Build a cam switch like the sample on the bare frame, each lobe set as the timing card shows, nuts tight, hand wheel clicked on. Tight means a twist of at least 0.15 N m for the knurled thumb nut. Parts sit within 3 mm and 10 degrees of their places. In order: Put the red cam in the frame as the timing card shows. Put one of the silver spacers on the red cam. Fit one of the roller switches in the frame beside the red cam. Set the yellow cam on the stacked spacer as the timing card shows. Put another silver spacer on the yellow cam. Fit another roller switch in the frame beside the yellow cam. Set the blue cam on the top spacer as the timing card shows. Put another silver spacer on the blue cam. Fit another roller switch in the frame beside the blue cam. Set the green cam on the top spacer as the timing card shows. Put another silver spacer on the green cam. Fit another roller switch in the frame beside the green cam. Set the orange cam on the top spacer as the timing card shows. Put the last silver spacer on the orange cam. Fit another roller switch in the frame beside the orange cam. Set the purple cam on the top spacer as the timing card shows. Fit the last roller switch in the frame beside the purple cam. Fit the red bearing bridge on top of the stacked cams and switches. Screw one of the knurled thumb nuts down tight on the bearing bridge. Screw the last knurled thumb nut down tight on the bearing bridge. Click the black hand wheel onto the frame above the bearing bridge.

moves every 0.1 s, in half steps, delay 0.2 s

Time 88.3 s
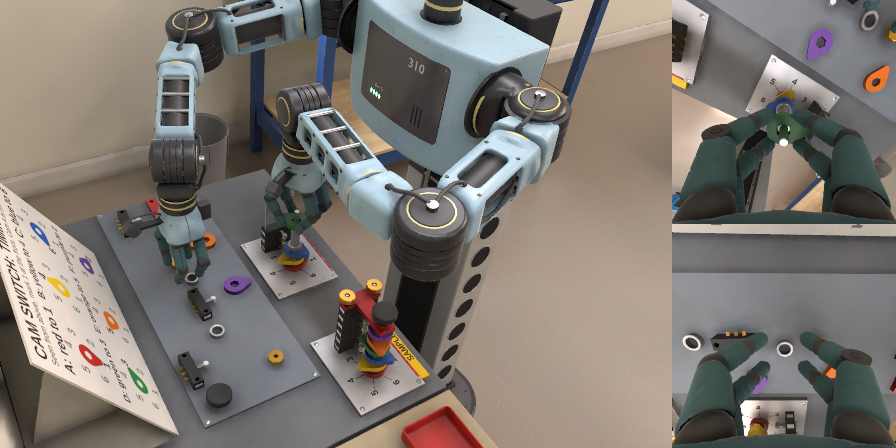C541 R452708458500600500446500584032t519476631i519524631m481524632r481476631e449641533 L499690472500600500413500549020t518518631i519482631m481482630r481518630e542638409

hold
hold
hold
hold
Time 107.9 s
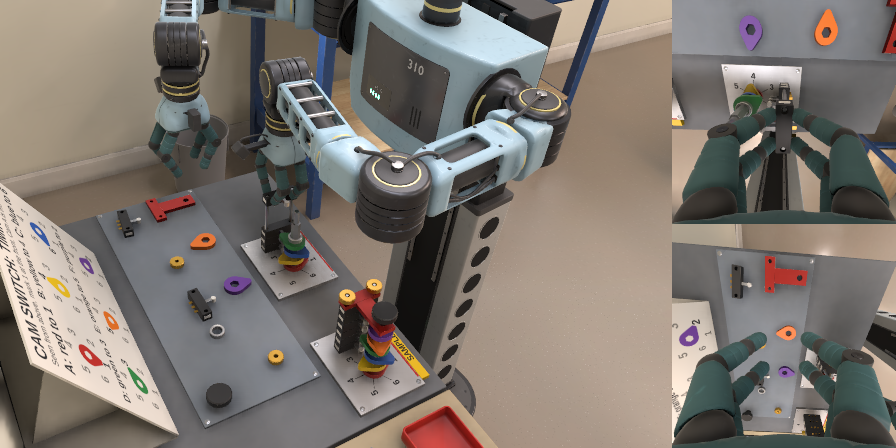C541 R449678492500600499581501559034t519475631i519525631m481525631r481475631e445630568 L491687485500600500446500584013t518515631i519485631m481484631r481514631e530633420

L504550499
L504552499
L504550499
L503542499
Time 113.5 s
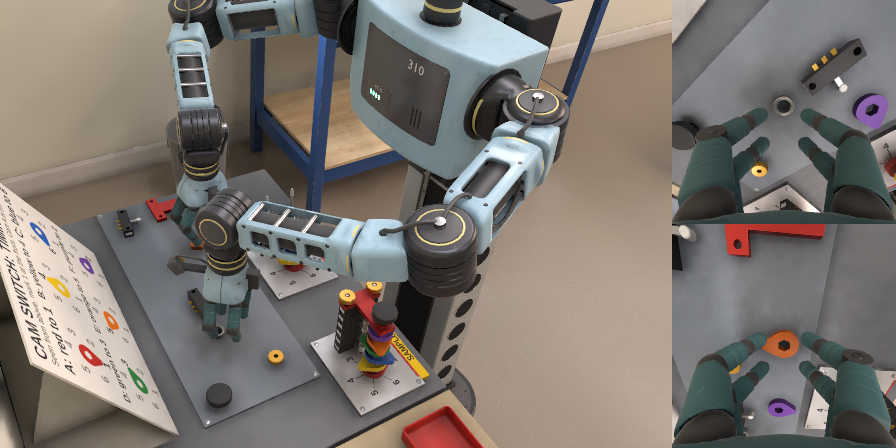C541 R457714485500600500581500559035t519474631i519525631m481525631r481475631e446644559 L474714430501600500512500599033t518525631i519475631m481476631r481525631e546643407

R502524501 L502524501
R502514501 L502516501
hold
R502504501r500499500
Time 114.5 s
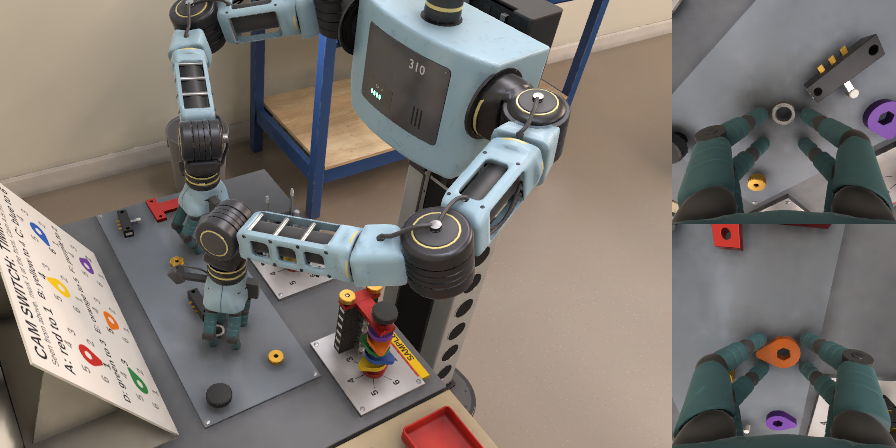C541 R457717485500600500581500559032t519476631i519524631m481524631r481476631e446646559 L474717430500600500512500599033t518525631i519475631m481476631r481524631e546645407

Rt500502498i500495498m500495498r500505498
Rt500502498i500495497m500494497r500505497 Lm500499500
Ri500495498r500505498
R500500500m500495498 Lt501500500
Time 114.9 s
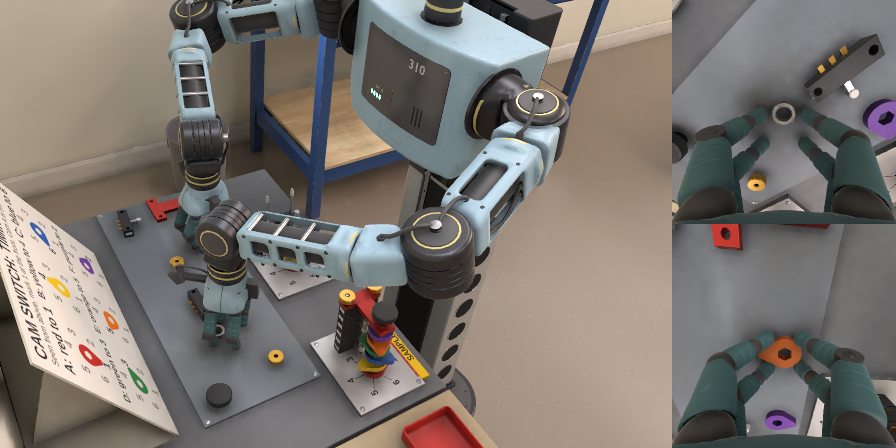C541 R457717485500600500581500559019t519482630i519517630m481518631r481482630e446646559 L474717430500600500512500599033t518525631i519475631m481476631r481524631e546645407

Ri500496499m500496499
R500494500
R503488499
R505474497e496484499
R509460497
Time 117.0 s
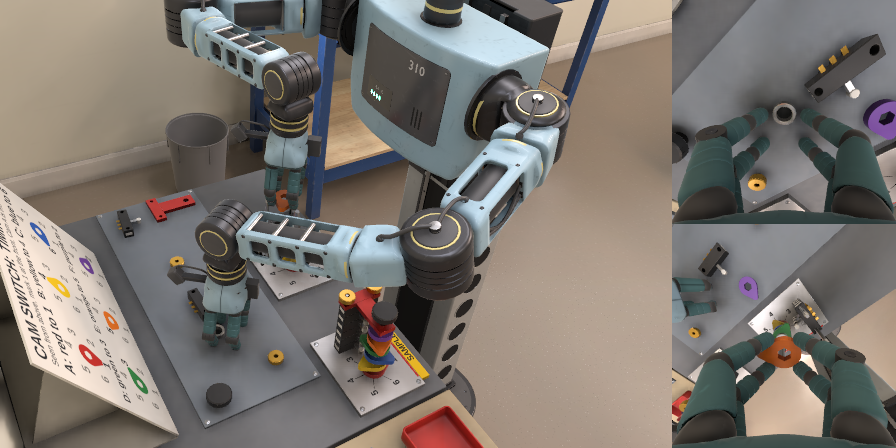C541 R496679473500600501506499600019t519482630i519517630m481518631r481482631e449630531 L474717430500600500512500599033t518525631i519476631m481476631r481525631e545645407

Lm500499500r500500501
R502502501 Lr500500501
hold
hold
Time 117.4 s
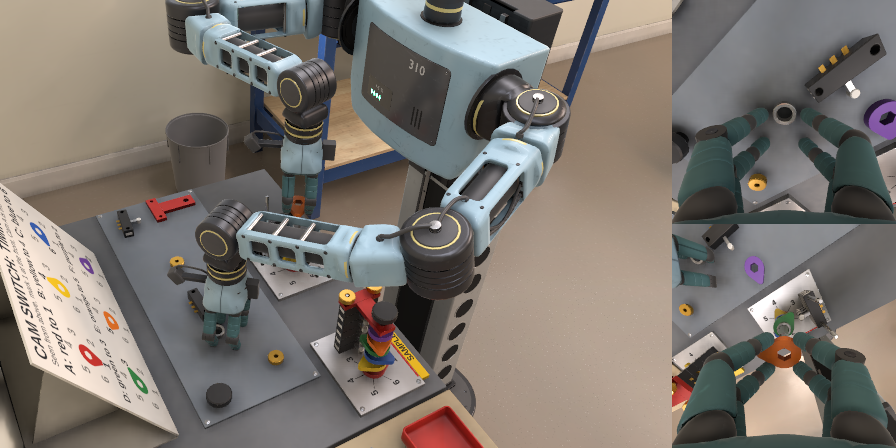C541 R499680472500600501497499600019t519482630i519517630m481518631r481482631e449630529 L474717430500600500513500599032t519524631i519476631m481476631r481525631e545645407

hold
Lt499500500
R500500500
Lm500499500
Li500499500
R500500500
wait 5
R499504502 Lt501500500m500498501
R499510502500498500500 Li500499501
R499520502
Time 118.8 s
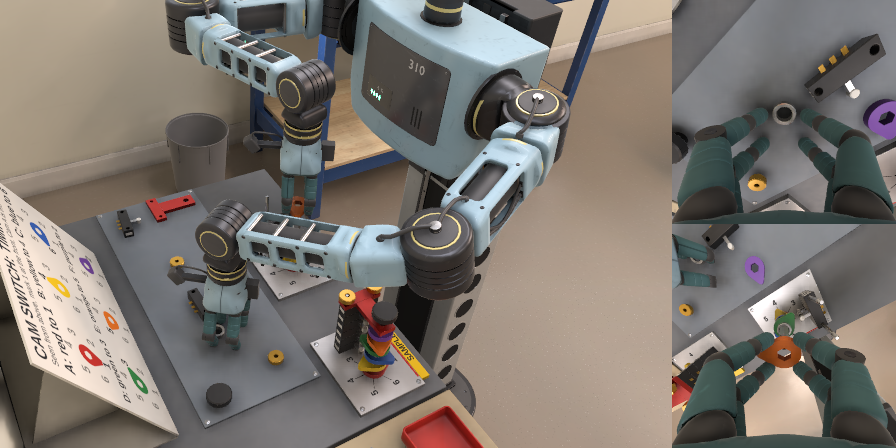C541 R499680472500600500497500600019t519482630i519517630m481518631r481482631e449631529 L474717430500600500512500599033t518524631i519476631m481476631r481525631e546645407

R502526501
R502530501
R502530501
R500526500 Lt499500500
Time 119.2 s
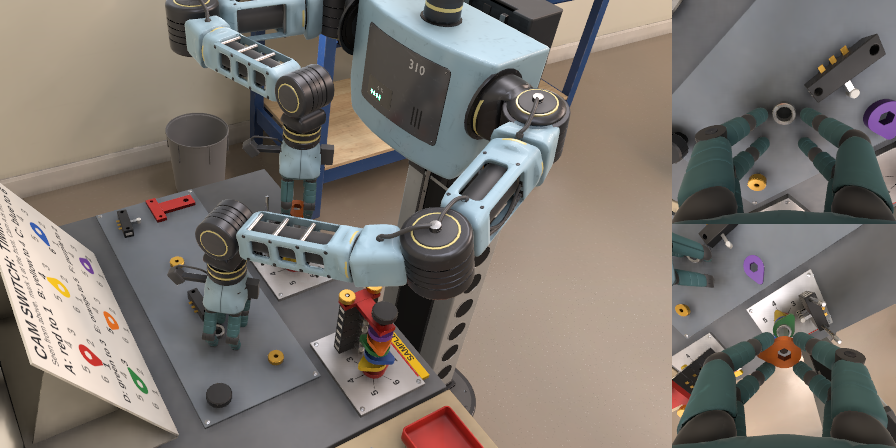C541 R499684472500600501496499600019t519482630i519517630m481518631r481482631e449632530 L474717430500600500512500599033t519524631i519476631m481476631r481524631e546645407

R500520500
R500516500
R502512501
R502510501
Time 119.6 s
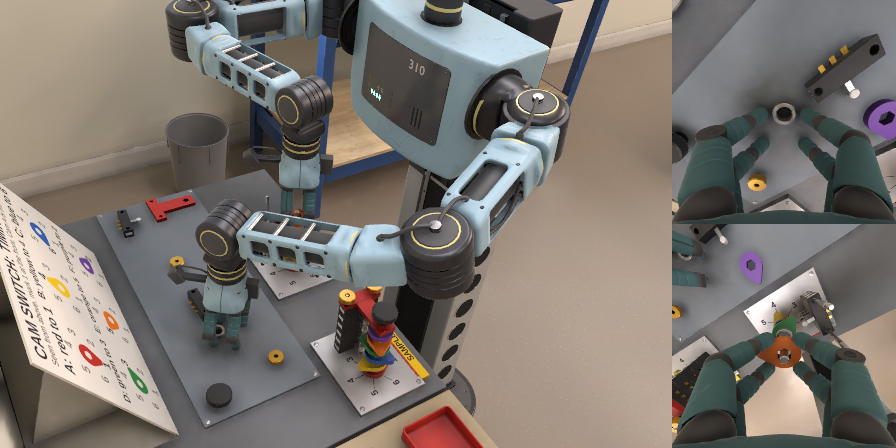C541 R499688472500600501496499600019t519482630i519517630m481518631r481482631e449634530 L474717430500600500512500599033t518524631i519476631m481476631r481524631e546645407

R502508501
hold
hold
Rt500502500r500506498
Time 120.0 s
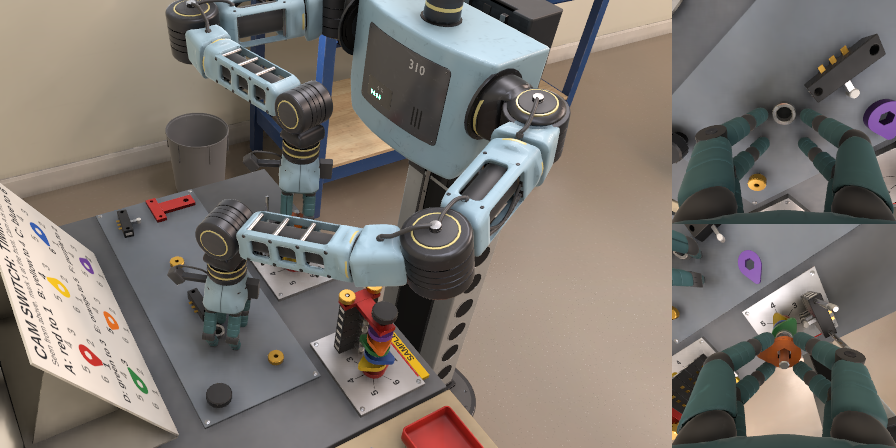C541 R499690472500600501496499600019t519482630i519517630m481518631r481482631e449635530 L474717430500600500512500599033t518524631i519476631m481476631r481524631e546645407

hold
hold
R500510500
R499520502
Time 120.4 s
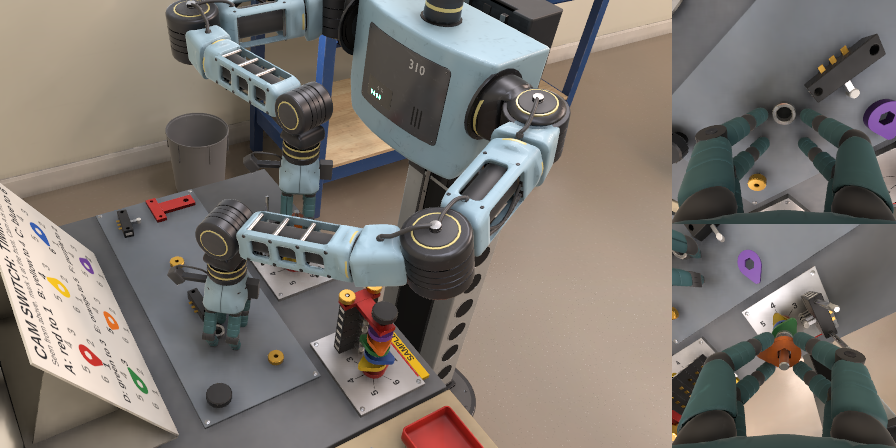C541 R499690472500600500496500600019t519482631i519517630m481518631r481482631e449635530 L474717430500600500512500599033t518524631i519476631m481476631r481524631e546645407

R501528503
R501530503
R500528500t500501499i500497499r500505498
R500522500t500502499i500496499
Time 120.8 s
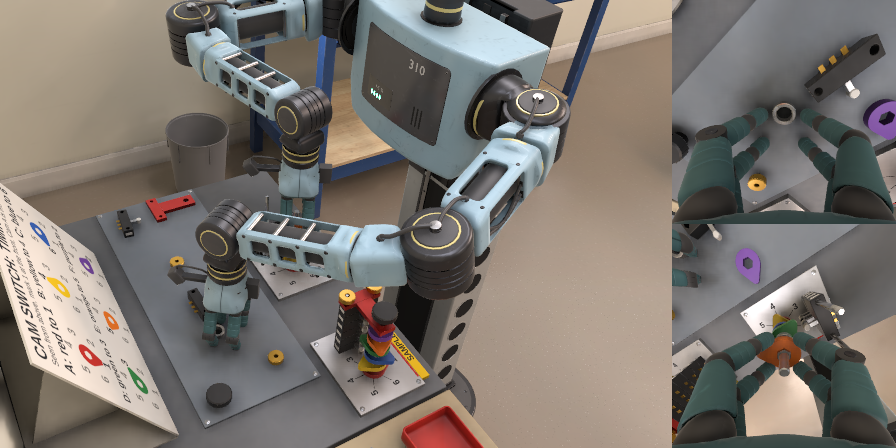C541 R499693472500600501496499600019t519482631i519517630m481518630r481482631e450637530 L474717430500600500512500599033t518524631i519476631m481476631r481524631e546645407

R500514500t500501500i500498500m500498500r500504499
Li500498500
hold
Ri501497499m501497499
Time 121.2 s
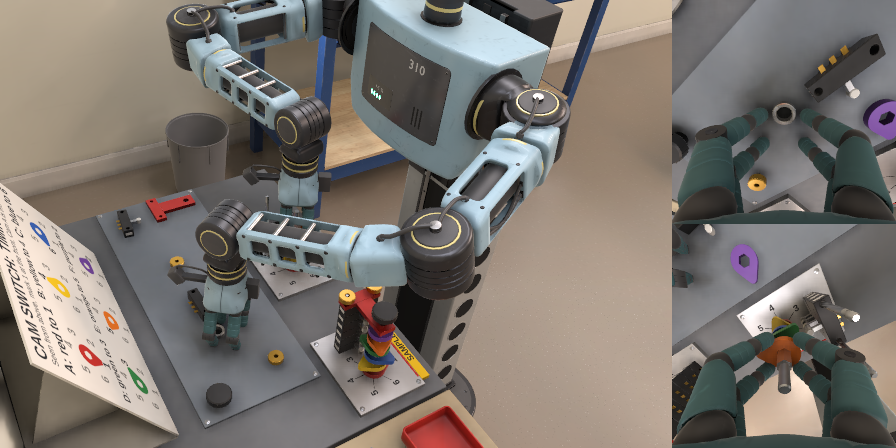C541 R499697472500600501496499600019t519482631i519518631m481518631r481482630e450638530 L474717430500600500512500599033t518524631i519476631m481476631r481524631e546645407

hold
Li500499500
Ri500499500m500499500r500502500 Lt500489500i500511500m500511500r500489500
R502498501t500501500i500501500m500501500r500501500 L502502501i500512500
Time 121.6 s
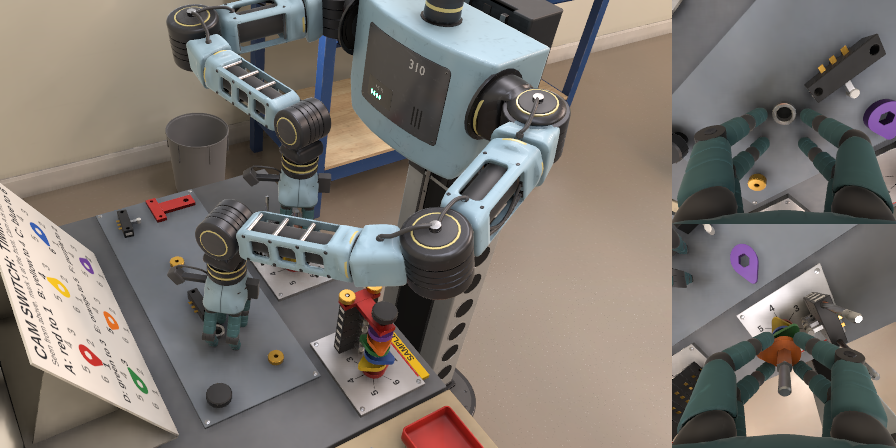C541 R499697472500600500496500600019t519482631i519517631m481518631r481482631e450638530 L474717430500600500512500599033t518524631i519475631m481476631r481524631e545645407

R501488503t500498500i500503500m500503500r500498500 Lt500495500i500506500m500506500r500494500
R499476502t500495500i500504500m500505500r500496500 Li500503499m500504499r500498499
R497456503t500495500i500505500m500505500r500495500 Lr500500499
R492434504t500496500 Lt500499499i500502499
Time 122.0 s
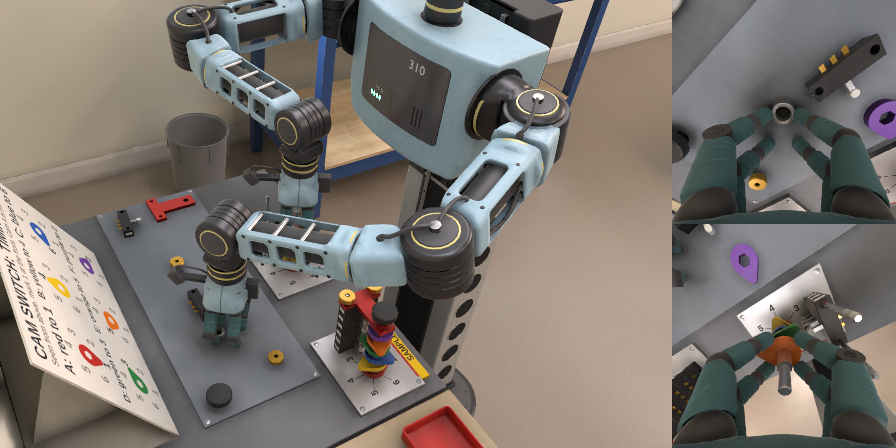C541 R499696472500600501496499600022t519481631i519519631m481520631r481481631e450638530 L474717430500600500512500599021t518518631i519481632m481483631r481516631e546645407

R479426508500498500500r500498500
R458432513500494500500
R428450520500480500500 L503496503
R400470528500458500500 L503488503t500498500i500503500m500501500r500499500
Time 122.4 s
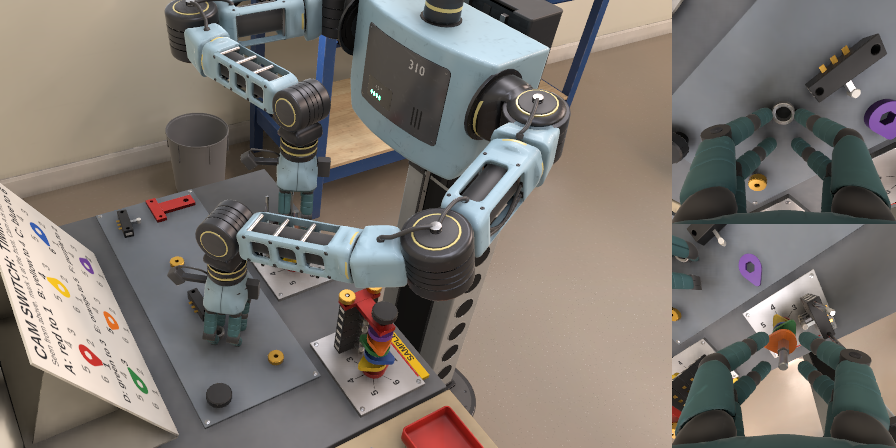C541 R497686473500600500496500600031t519477631i519524631m481524631r481477631e448633533 L474717430500600500512500599021t518518631i519481631m481484631r481516630e546645407

R380488532500436500500 L506474508
R370502537500420500500r500499500 L510458514
R368516536500412500500 L518444527500498500500i500504499r500499500
R368528536499408502500 L526432536500492500500
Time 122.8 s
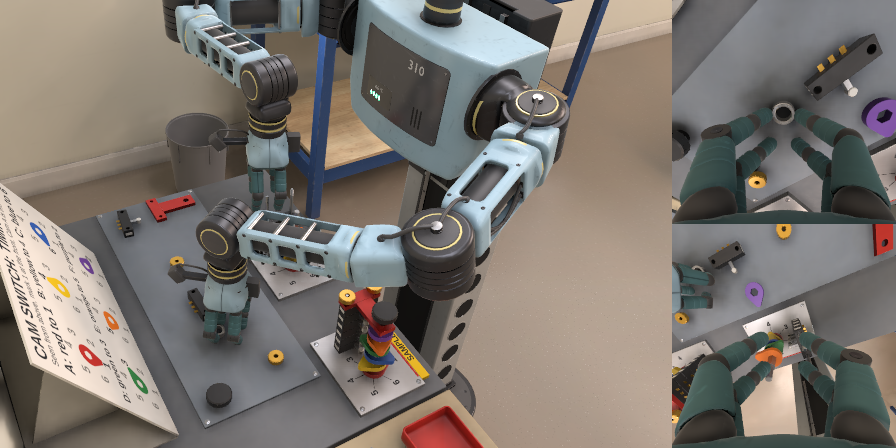C541 R477681478501600500465500594031t519477631i519524631m481524631r481476631e445631547 L475714431500600500512500599021t518518631i519480631m481485630r481515630e546643406

R368538536499406502500 L534422549501482498500
R370546537499406502500 L541414562501472498500
R372550536499406502500 L548408573501464498500
R372554536499406504500 L552404578501462498500
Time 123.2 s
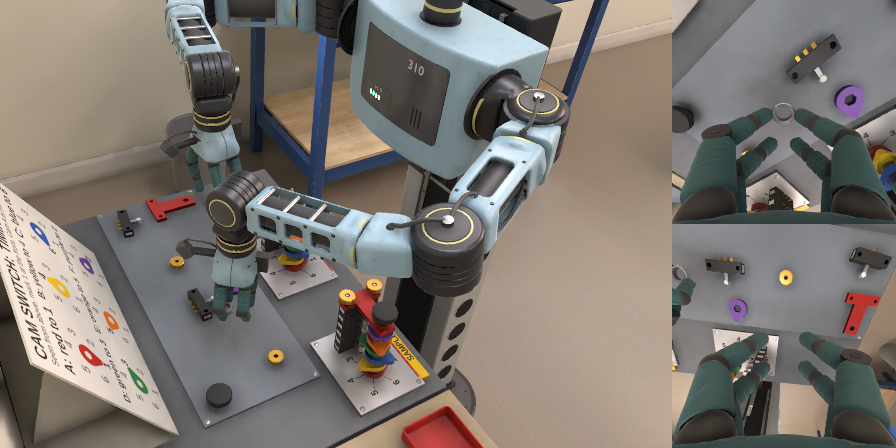C541 R458686482501600500427501568031t519477631i519524631m481524631r481476631e444633559 L479703437500600500506500600021t518518631i519481631m481485630r481515630e548639404

R375558535499406504500 L558406585501460498500
R377560533499406504500 L561412590501460498500
R389560531499406504500 L564426593501460498500
R403556527499408504500 L567446598501460498500
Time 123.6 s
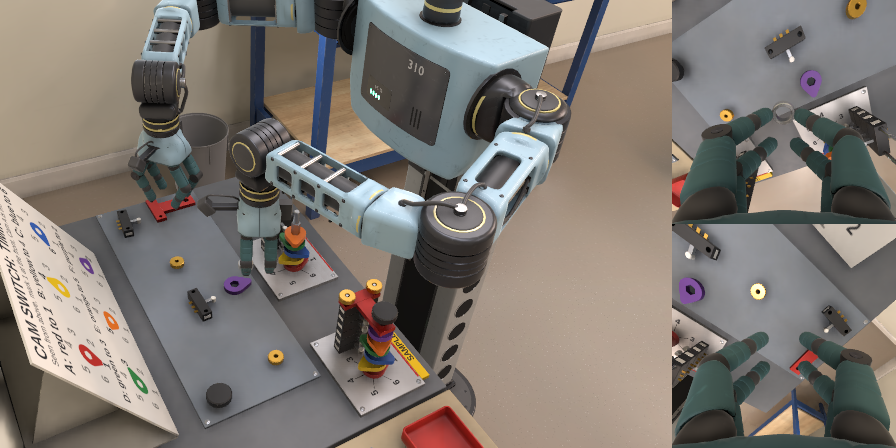C541 R434696489501600500401501514031t519477631i519524631m481524631r481476631e445636564 L488686452499600500482500598021t518518631i519481631m481485630r481515630e548633404

R426550520499416502500 L567468596501460496500
R449542513499434502500 L561486590501460496500
R473530506499456502500 L551498574501464498500
R489516503499476504500 L537506552501470498500
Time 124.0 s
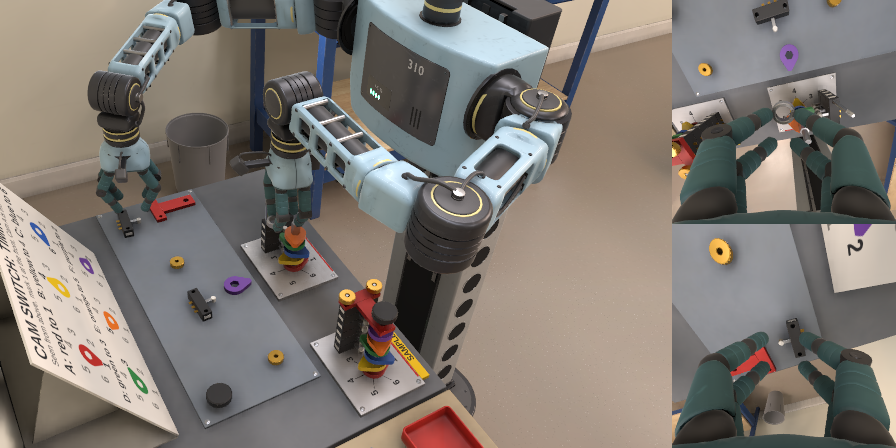C541 R420704492502600500404501471031t519477631i519524631m481524631r481476631e445639564 L497679466500600500463500593021t518518631i519481631m481485630r481515630e544630407

L525508532501480498500
hold
hold
L504502501
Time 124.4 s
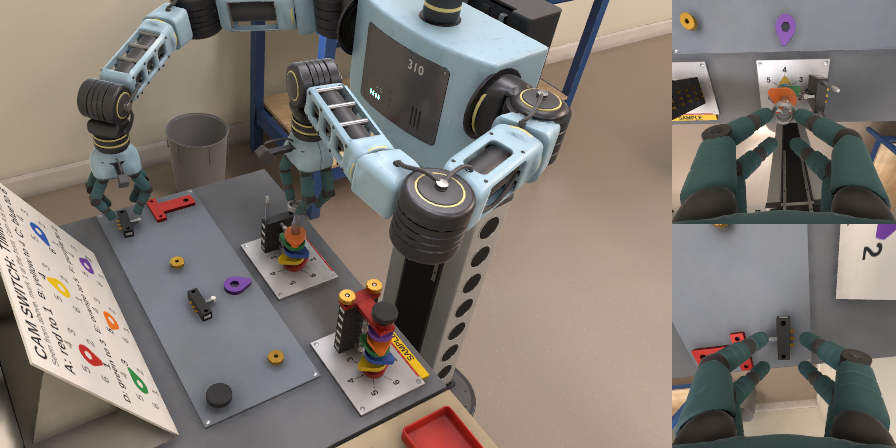C541 R418707493500600499410500457031t519477631i519524631m481524631r481476631e445639564 L503680474500600499448501586021t518518631i519481631m481485630r481515630e541630409

hold
hold
hold
hold
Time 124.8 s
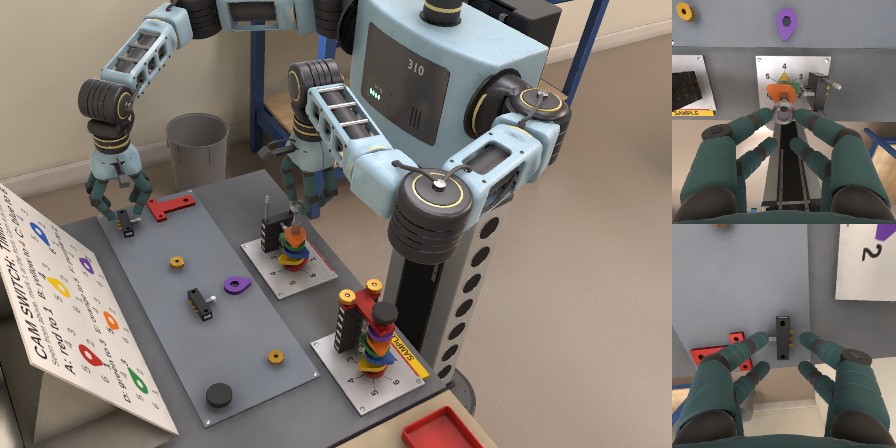C541 R418707493500600499410500457031t519477631i519524631m481524631r481476631e445639564 L503680475501600500448501585021t518518631i519481631m481485630r481515630e541631409

hold
R504498499
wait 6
R503504499t500502499i500496499m500496499r500504499 L504502501
R504510499502500501500 L504508501
R504518499m500497500r500503500 L504516501
R504522501t500501500m500498500r500502500 L502524501
R504526501 L502530501
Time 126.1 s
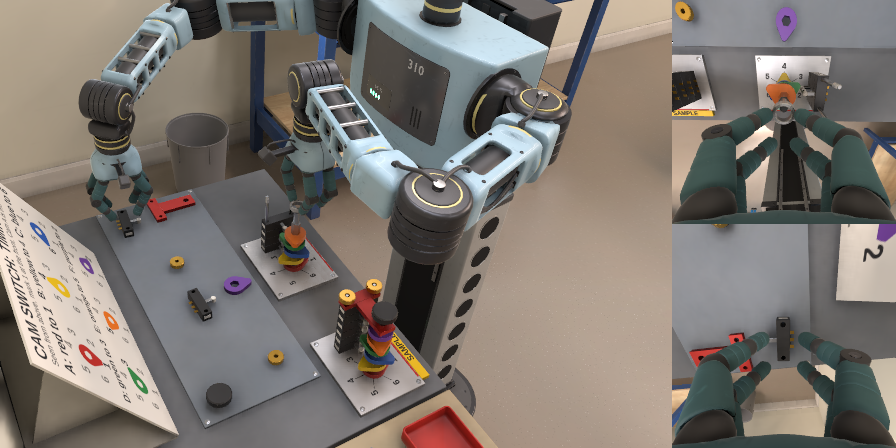C541 R418708492500600500410500457026t519478630i519521630m481521630r481479630e445640563 L503682475501600500448501585021t518518631i519481631m481485630r481515630e541631409

R504526501i500499500m500498500r500502500 L503530499
R503524499500500500500t500499501i500502501m500501501r500499501 L504526499
R503520499 L504520499
Re499498491 L504514499
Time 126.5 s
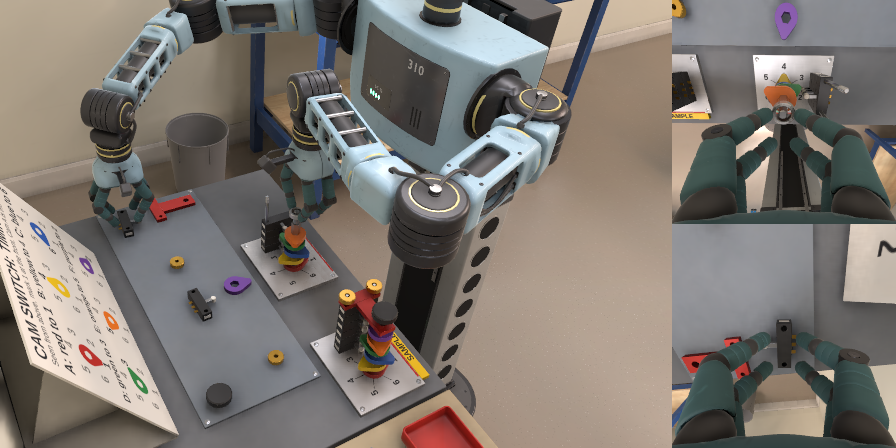C541 R418712493500600500410500457025t519479630i519520630m481520631r481480631e446642562 L503686475501600500448501585021t518518631i519481631m481485630r481515630e541634409

Rm500501500r500499500 L502510501
L502508501
L502508501
hold
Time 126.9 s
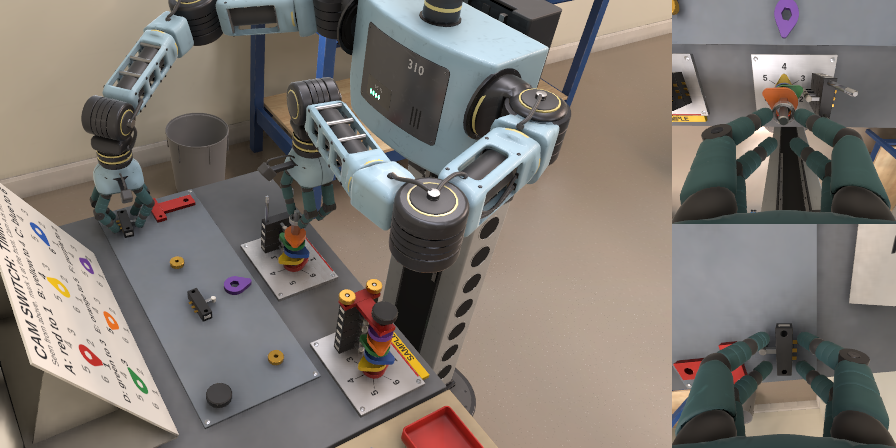C541 R418714492500600500410500457028t519478631i519522631m481521631r481478631e445641562 L503689475501600500448501585021t518518631i519481631m481485630r481515630e541635409

hold
hold
hold
hold
